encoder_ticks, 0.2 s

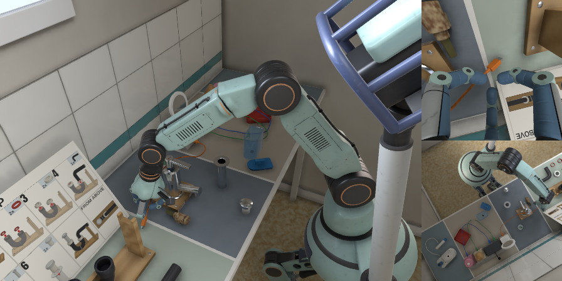R joints -11 21 92 -2 42 -19, 548 112 63, 22 6 -97, 83 51 22, 20, tips 0 -18 132, 16 9 133, -16 9 133. Torso joints 147. Base. Camera 198 724 855, 17 -77 -62, -98 -19 -3
1921,2284,3099,2027,2529,1828,20,0,-18,132,16,9,133,-16,9,133,147,0,0,2048

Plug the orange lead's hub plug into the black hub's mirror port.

1921,2297,3090,2029,2536,1819,21,0,-18,132,16,9,133,-16,10,133,147,0,0,2048
